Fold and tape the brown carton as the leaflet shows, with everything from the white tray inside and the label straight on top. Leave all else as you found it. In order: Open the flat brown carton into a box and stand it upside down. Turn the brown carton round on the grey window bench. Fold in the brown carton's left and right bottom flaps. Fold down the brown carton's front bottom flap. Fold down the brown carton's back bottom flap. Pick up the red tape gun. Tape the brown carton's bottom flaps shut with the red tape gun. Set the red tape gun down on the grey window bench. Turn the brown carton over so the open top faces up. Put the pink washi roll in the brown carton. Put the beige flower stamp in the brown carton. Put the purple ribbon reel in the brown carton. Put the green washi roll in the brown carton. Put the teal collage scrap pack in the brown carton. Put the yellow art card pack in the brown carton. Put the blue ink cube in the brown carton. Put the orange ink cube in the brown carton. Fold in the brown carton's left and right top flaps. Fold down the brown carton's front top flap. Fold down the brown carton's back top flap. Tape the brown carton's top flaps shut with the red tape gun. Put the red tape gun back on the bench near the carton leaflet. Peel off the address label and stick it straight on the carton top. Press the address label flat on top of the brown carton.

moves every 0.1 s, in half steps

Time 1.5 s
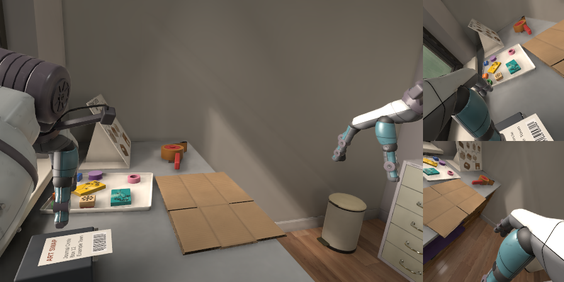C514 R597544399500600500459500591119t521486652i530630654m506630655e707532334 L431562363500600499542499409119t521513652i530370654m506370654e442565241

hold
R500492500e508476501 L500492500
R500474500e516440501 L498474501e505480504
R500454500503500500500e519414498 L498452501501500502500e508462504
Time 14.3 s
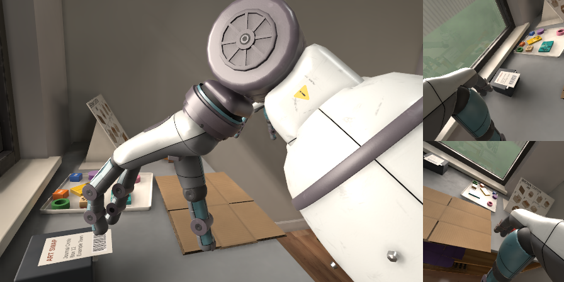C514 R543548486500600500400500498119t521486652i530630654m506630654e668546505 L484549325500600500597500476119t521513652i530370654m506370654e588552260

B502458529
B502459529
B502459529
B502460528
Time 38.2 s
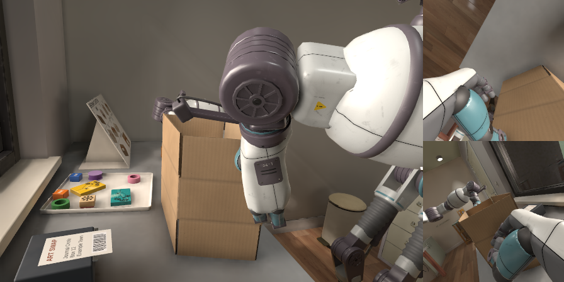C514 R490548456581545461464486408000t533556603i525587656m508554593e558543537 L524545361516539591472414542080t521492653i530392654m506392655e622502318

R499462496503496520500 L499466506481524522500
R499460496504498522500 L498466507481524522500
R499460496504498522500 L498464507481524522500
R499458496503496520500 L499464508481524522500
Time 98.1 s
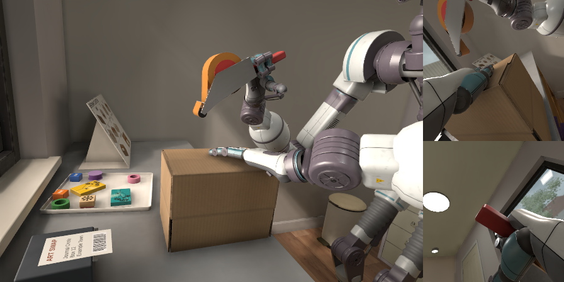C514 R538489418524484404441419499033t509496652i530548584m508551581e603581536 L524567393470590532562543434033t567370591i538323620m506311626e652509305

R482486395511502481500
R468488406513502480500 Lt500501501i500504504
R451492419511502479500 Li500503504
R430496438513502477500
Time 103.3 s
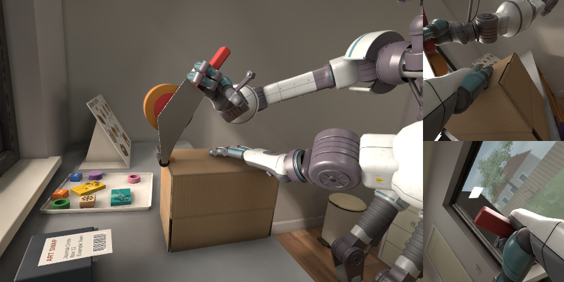C514 R500499387517494402409461487031t500497651i531547586m508551582e550524548 L524567393471590531562543434033t565370592i538323617m506310625e651509305

R539512511495500516500 Li500502503m501512512
R537510512494500515500 Li500502503m501511511
R537512512496500511500 Li500504505m501512513
R535512513496502505500 Li500504506
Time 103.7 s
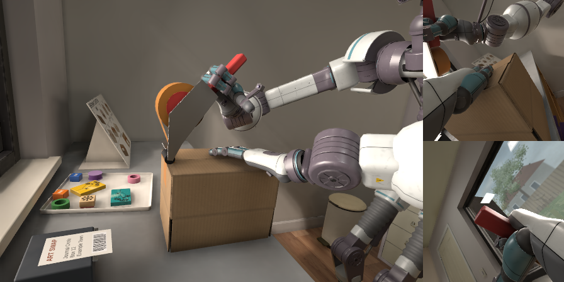C514 R509501389519491402416446489031t500497651i531548586m509551581e553528550 L524567393471590531562543434033t565370592i538322618m506310625e651509305

R534510512498502501500 Li500503504m501513513
R534508512500500500500e513512517 Li500503504m501512512
R534508512500500500500e513508517 Li500502503m501512512
R535508513499500498500e513510517
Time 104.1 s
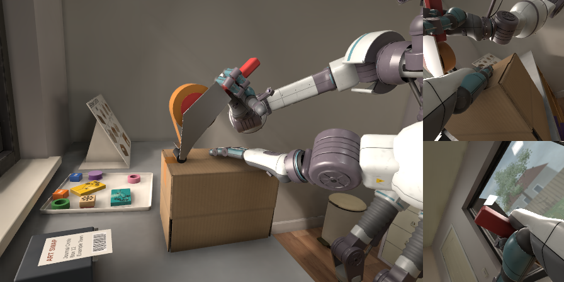C514 R517502392518491402418443490031t500497651i531548586m509551581e556531554 L524567393470590531562543434033t564370592i538322619m506310625e652509305

R537506512499498498500e515512516
R534508512499498498500e515512516 Lt501500500
R523506507499500498500e510508510 Li500502502
R510506503e504504505
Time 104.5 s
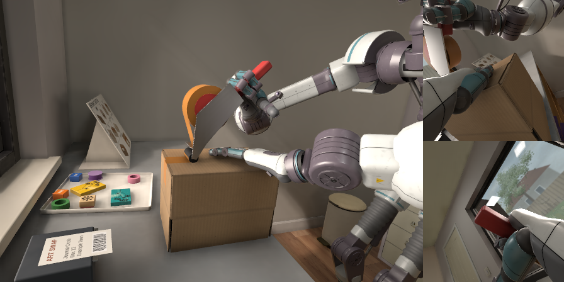C514 R524503395519491402419442490031t500497651i531547586m509551581e558533557 L524567393470590531562543434033t565370592i537322619m506310625e652509305

Re501502502 Lm501512513
Lt501500500i500503504
Lt501501500
L496498501t502501500m501512512
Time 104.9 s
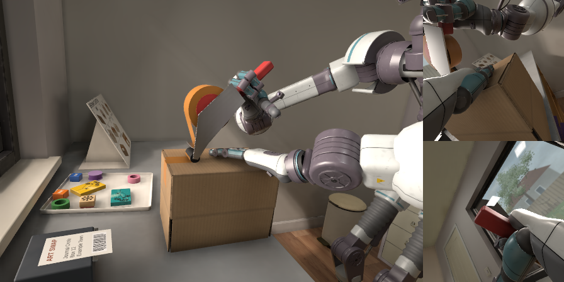C514 R525503395519491402420441490031t500497651i531547586m509551581e558532558 L524567393470590531562543434034t567370592i538322619m506310626e652509305

L491472505t502501500m501511511
L492458493490500490500t504501500i500503503m501511510
L502460473489500489500t504501500i500499498m501508508
L512470450487500490500t503501500i500498497m500499499
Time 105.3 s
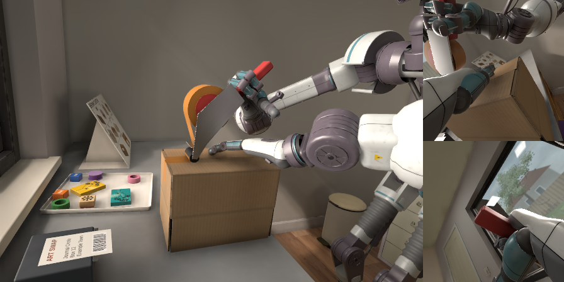C514 R525503395518491402420441490031t500497651i531548586m509551581e558532558 L524560391474593527563537432027t571372592i537325623m507322637e650502303

L521480436489500489500t501500500m499491491e521462484
R499504498 L524484429487500487500t501500500m499491491e525462483
L524486429487500487500m499492492e525468486
L519500440489500489500e521480491
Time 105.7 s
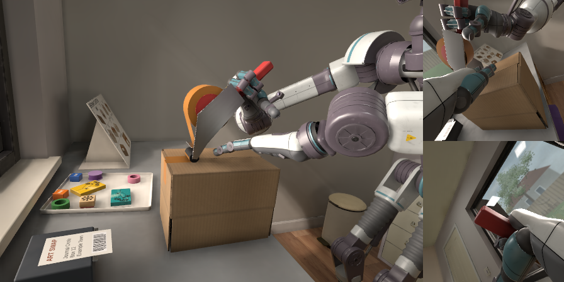C514 R525503395518491402420441490031t500497651i531548586m509551581e558533558 L529557377482597519566526430034t573372592i537323620m506312628e655495300

L515518453490500490500
L509534473492500493500m500500499
L503544488t501500500
L500536497m500500499
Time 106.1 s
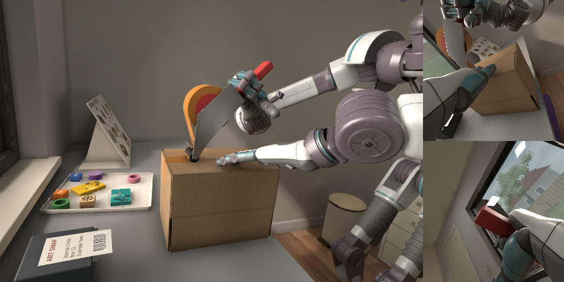C514 R525503395518491402420441490031t500497651i531548586m509551581e558532558 L532561371486598514567520428036t573372592i538323619m506308623e657495300

L502526499498500497500t499500500m500503504
Lm500506508
Lm500507509
Li500504505m500506508
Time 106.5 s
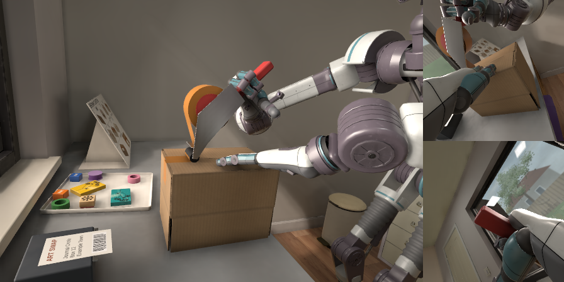C514 R525503395518491402420441490031t500497651i531548586m509551581e558532558 L532563370484597516566523429039t572372592i538319615m506305619e658497300

R514506505 L499514498i500505506m500507509
R534510512499500498500 Lm500508510
R549512518497500500500 Li500506507m499509511
R553512520497500500500e520514523 L500514500i499506507m499510511
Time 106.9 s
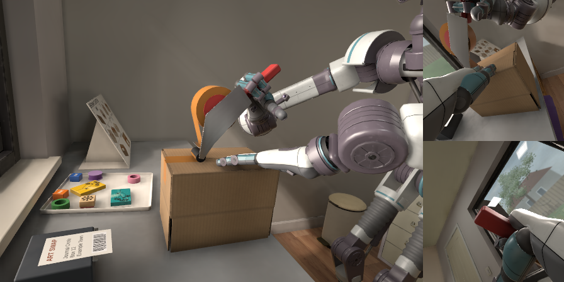C514 R531504397518491402421440491031t500497651i531547586m509551581e561534560 L532563370484597516566523429039t572372592i538320616m507306620e658497300

R555512519497498500500e518512524 L500516500i499506508m499510512
R552512518e519512521 Li499506508m499511513
R551512517498500497500e520514520 Li500507508m499511513
R552512518498500497500e521512521 Li500506507m499512514
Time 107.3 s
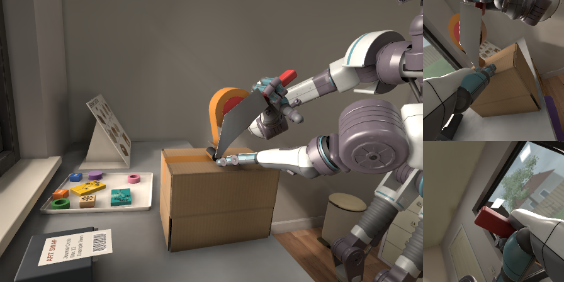C514 R543506401519491402423437491031t500497651i531547586m509551581e564536565 L532562371483597517566524429038t572372592i537321618m506307622e658497300

R552514518498498497500e523514520 Lm500512513
R552514518498498497500e522514519 L499520498i500506507
R553514517498500497500e522514519 Lm500512513
R553514517498500497500e522514519 L500522497i500507507m500514514
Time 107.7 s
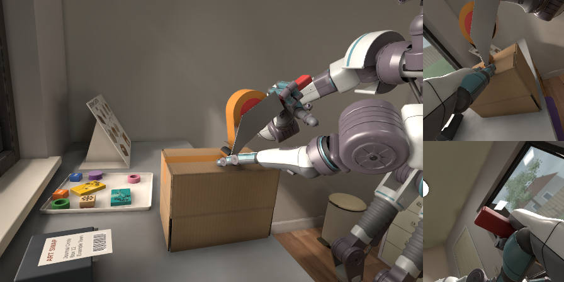C514 R554508405519490402425434492031t500497651i531547586m509551581e568538569 L532562371483597517566525429037t572372592i538322619m506308623e659498300

R552514518498498497500e523514517
R550514519498498497500e523514517 Li500506506m500515515
R552512518498500497500e523512517 Li500506506
R552514518e525514513 Li500506506
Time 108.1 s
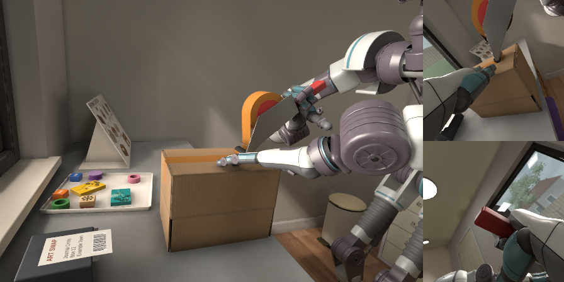C514 R566510409520490402428431493031t500497651i531547586m508551581e572540573 L531562371482597518566525429036t572372592i537323619m506309624e659498300

R552514518496500495500e524514515 Lm500515515
R551514517498498497500e523514513
R544516514497498500500e520512510 L500524500i500506507m500515515
R540518512494498502500e518512507 Lm500516516
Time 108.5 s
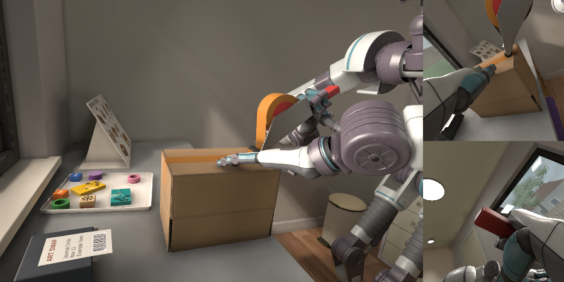C514 R577512413520489403431428494031t500497651i531547586m508551581e576541577 L531562370482597518566525429035t572372592i537323620m506309624e659498300

R534520512493498508500e512510503
R527520509493500510500e508508501 Li501505506
R523522507493500513500e503506498
R522520506492498516500 Lm500516516
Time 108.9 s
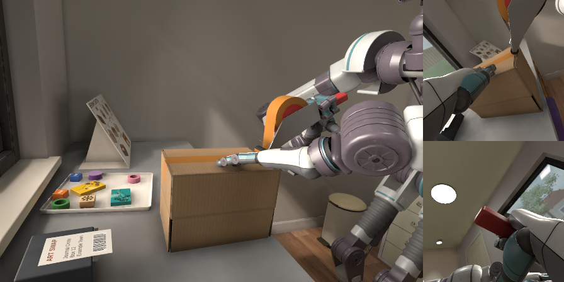C514 R584515415521487403440420498031t500497651i531547586m509551581e578542577 L531562370481597518566526429035t572372592i538323621m506310625e659498300

R519520505494498515500 Li500504504
R516518505493498518500t496501499i498501494m498500501
R515518503493498518500m497503504 Li500504504
R512520503497498515500m497504504
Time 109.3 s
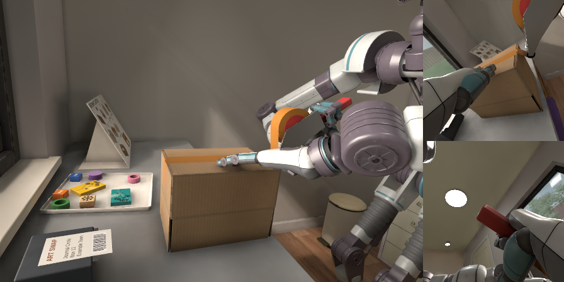C514 R588519417524484404450413502030t497498650i530549586m507548580e578543576 L531562370481597518566526429035t572372592i538323620m506310625e659498300

R508522501498500514500m498505503 Lm500517516
R506522501499500511500m499506503
R499522498499498511500m501506502 Li500504504
R493518498498498514500
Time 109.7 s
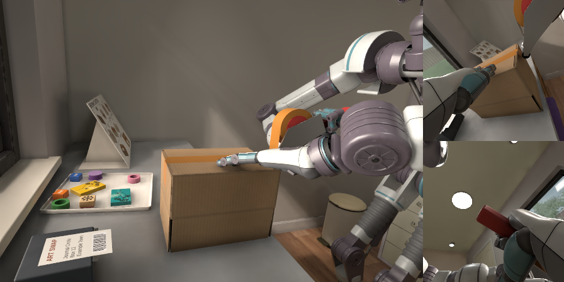C514 R590524417525484404456410504031t496498650i530550586m506551581e578544575 L531562371481597518566526429035t572372592i538324620m506310625e659498300

R488514494496500518500 Li500503503m500517516
R484514492497500522500
R485508494497500520500
R486504495t496501499m501500498 Lm500517517
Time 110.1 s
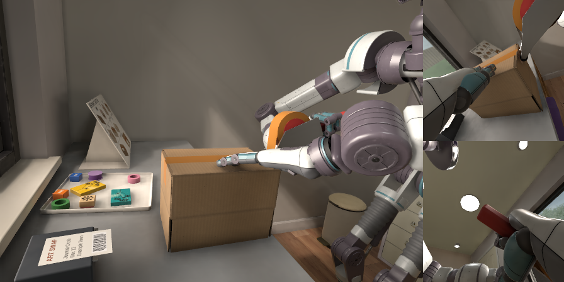C514 R589526417526484405465406506031t496498650i530551587m507550581e576544573 L531562371481597518566526429035t572372592i537324620m506310625e659498300

Rm501500497
Rm501502497
Rm500504499 Li500503503
R494504499m499505501 Li500502503
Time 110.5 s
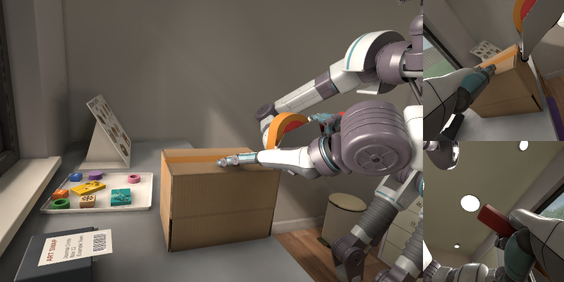C514 R588527416526484405466406507029t493499649i530549586m509548578e575544573 L531562370481597518566526429035t572372592i538323620m506310625e659498300

R494510499500496507500m498506502
R492514499 Lm500517516
R490514497499496506500e487492490
R489510496501496504500e488492491 Li500502502
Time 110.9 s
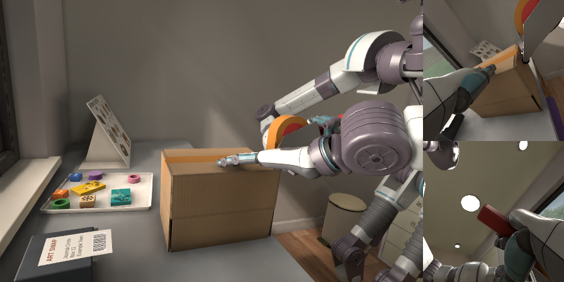C514 R588529417526483405466406507029t492499649i530550586m508548579e576544573 L531562370481597518566526429035t572372592i537323620m506310625e659498300

R489504496e488492494 Lm500518517
R489500496501498504500e489492496
R488496497501498504500e488490494
R486490495501498504500e488488497 Lm500519517
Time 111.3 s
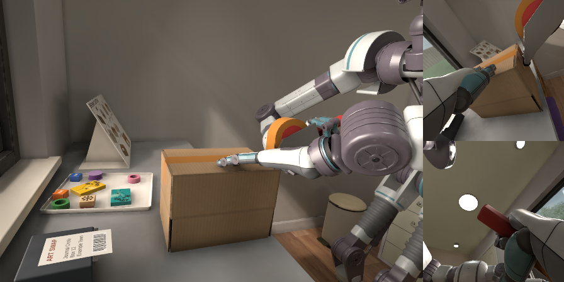C514 R587530416526483405463407506029t492499649i530550587m507548580e576544573 L531562371481597518566526429035t572372592i537323620m506310625e659498300

R484486495503498500500e488486497 Li501502502
R477478493503498498500 L502524499m500519518
R470470490505498494500
R466464488507498490500t496501499m500502501 Lm501519518
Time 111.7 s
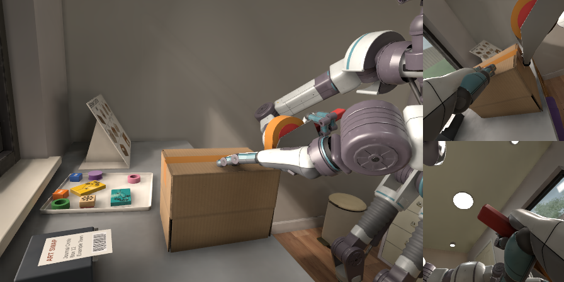C514 R584525415525484404456410504029t492499649i530550587m508548580e575544573 L531562371481597518566525429036t572372592i537323619m506310625e659498300

R460458488507498487500m500503501
R457456487506498485500m500505501
R457456487506498485500m499506503e487482500
R459460486508498484500e487482500 Lm500520519
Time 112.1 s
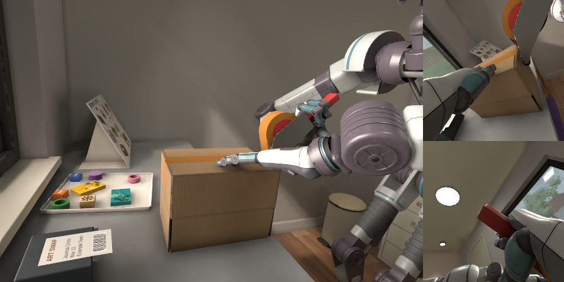C514 R577517413523485404441419499028t489500648i530550587m508548580e575542574 L531562370481597518566526429036t572372592i538323619m506310625e659498300

R459462486508500484500e487486500
R457468487509500485500e490488500 Lm500520519
R460470488507500487500e488488497
R468478492504500492500 Lm501521519
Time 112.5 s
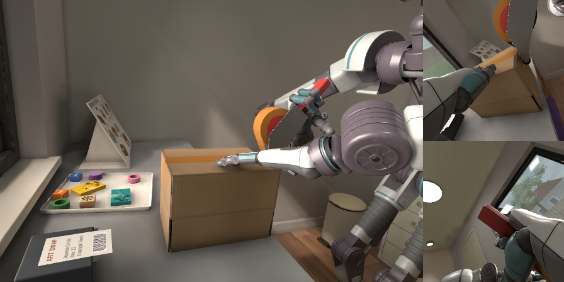C514 R570511411520487403428431494028t489500648i530550587m508548580e574541574 L531562370481597518566526429035t572372592i538323620m506310625e659498300

hold
Lm500521519
R495498496500498510500
hold
Li500501502
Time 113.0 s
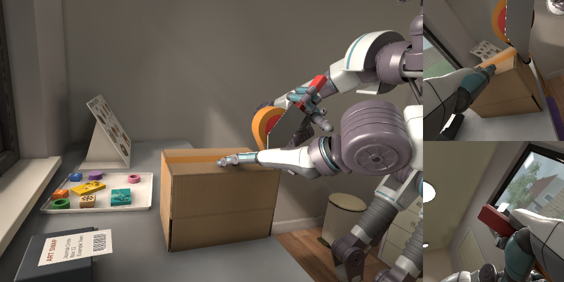C514 R568509410520487403425434494028t489500648i530550587m508548580e574541574 L531562370481597518566526429035t572372592i538323620m506310625e659498300

R509502508 Lm501521519
R527506522500498507500
R540508532
R545508536502498506500 Li500502502
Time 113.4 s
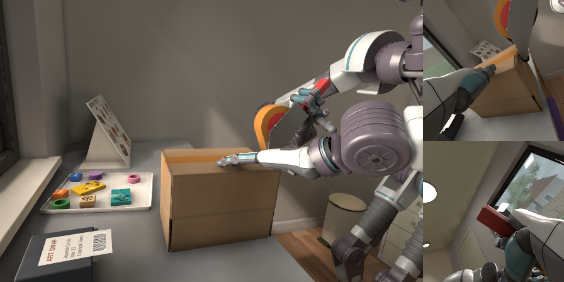C514 R573511414520487403426433493029t489500648i530550586m507550581e577541578 L531562370481597518566526429035t572372592i538323620m507310625e659498300

R543500540500498507500t497501499m501500498e519480538
R541486544499498511500m502501497e514470542
R528478549502496516500m502501496e512450551 L496506505i500501500e471478505
R514478555507494520500m501503498e509430561 L490480513m500521520e465468507
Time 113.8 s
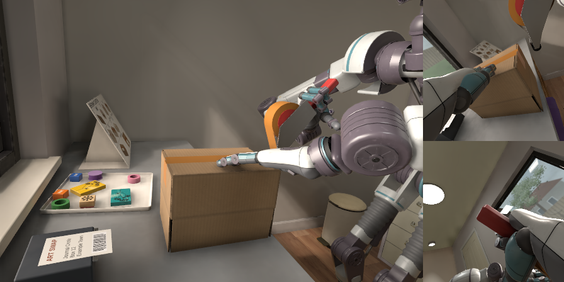C514 R582509424522488403429429493027t486501647i530549585m508548579e581535588 L531561371481597518566526429034t572372592i538324621m507311627e659497300

R495486559514490522500m500504500e510408568 L487458515m500520518e465464507
R481502560520488523500m499505502e508394570 L491448512i500499499m500517514e472466504
R469516559526484521500e510386565 L499446498m500507505e487468500
R463524556530484520500e513390556 L505450484m500491493
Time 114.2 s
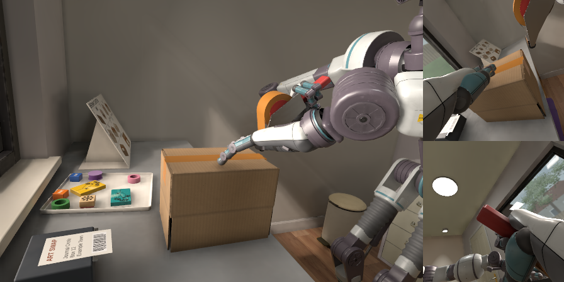C514 R579509436530503405441422479028t486501647i530549586m508550580e583515602 L529551372486598514567520428024t572372592i538323620m507332645e655491300

R460528556533484520500 L512460466498500497500m500482484
R460530556534484522500 L517474454m500483484
R459528554534484522500 L521482446
R459530554535484519500 L524488439499498498500
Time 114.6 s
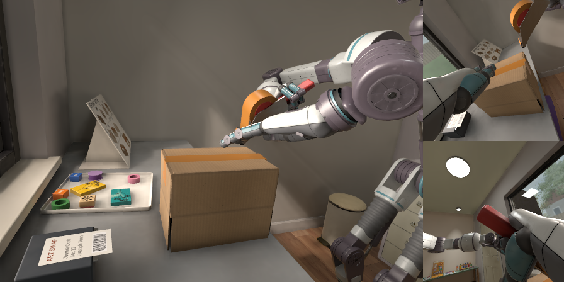C514 R571516448538528412454423456028t486501647i530549586m508550580e587496611 L533545363487598513567519428034t573372592i538323620m507312627e661489298

R459530554535484519500 L524492436e538488491
R459530554534484522500 L526490435499500498500m500499499e538486491
R459528554534482522500 L524490436499500498500
R460530553533482520500 L524494436
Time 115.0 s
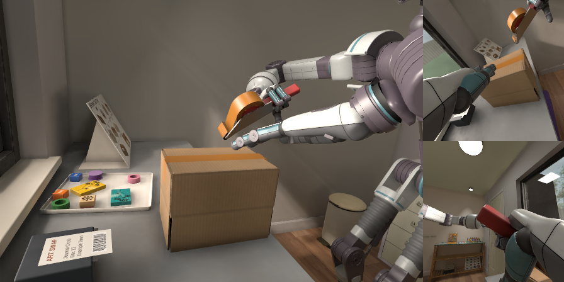C514 R564523459542549424467430437028t486501647i530549586m508550580e589486614 L538543351487598513568518428035t572372592i538323620m507311626e669487296

R460528553533484520500 L516492455
R460530553534484522500 L509498478
R461530555534484522500
R460530556533484520500
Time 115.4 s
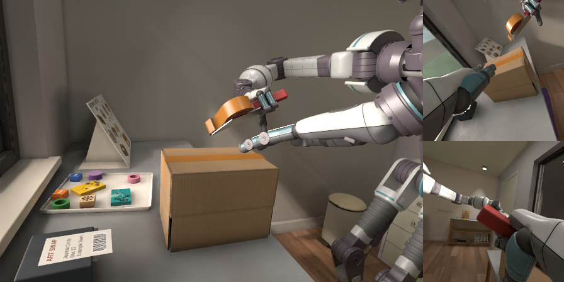C514 R555531472542572445486445418028t486501647i529549586m507550580e589482615 L541542344488598513568517429035t572372592i538323620m507310626e672487295

R457532559529486521500
R456536561524486522500 L500500500
R456540567521488521500
R453542574517488522500
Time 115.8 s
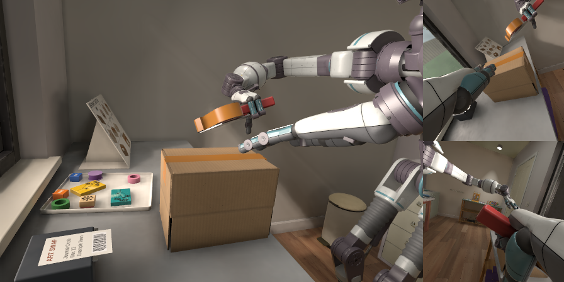C514 R546540486537585462499460408028t486501647i529549585m507551580e589480614 L541542344488599512568517429035t572372592i538323620m507310626e672487295

R450544579513490523500
R448546580510490523500
R450548579509490521500
R450548579510490520500
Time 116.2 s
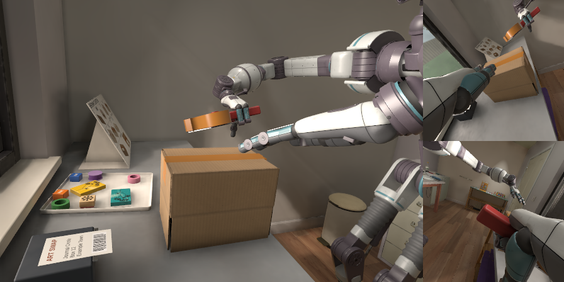C514 R534550503527592471511468406028t486501647i529549585m507551581e591481615 L541541344488599512568517429035t572372592i538323620m507310626e672487295

R450546579511492521500e500496500
R450546579510492523500
R451546578509490521500
R453550577509490521500
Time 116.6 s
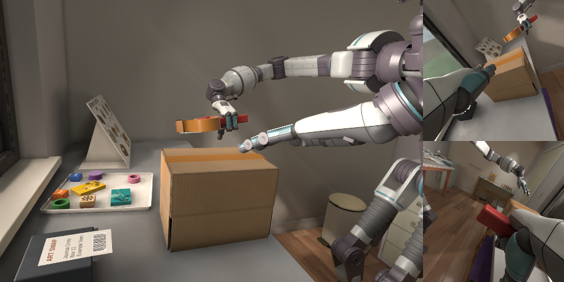C514 R525560519517596478519475405028t486501647i529549585m507551581e591481615 L541542344488599512568517429035t572372592i538323620m507310626e672487295

R457558566507492520500
R465568552507494515500
R477582535504496512500
R487592520502498509500
